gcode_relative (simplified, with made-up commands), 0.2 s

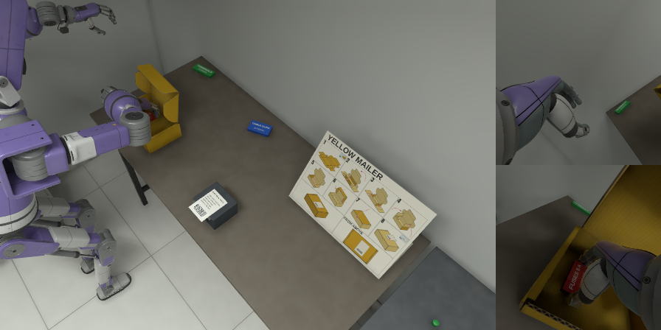R 504 91 819, 0 0 -100, 100 -3 0, 71, tips 15 8 124, 21 95 127, 4 93 126, -12 92 121. L 556 329 1121, 50 -4 -87, -86 7 -50, 45, tips 15 -17 124, 21 -77 125, 4 -77 126, -13 -77 121. Base. Camera 114 -1058 2026, 38 45 -81, 76 -65 0

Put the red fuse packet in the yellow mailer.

T1 G91 G1 X0.0 Y0.0 Z0.0 A0.0 B0.0 C0.0 S56.4
T1 M100 (thumb) 0.5 -5.1 0.2
T1 M100 (middle) 0.1 3.0 0.1
T1 M100 (ring) -0.7 1.9 -0.1
T2 G91 G1 X0.0 Y0.0 Z0.0 A0.0 B0.0 C0.0 S44.9
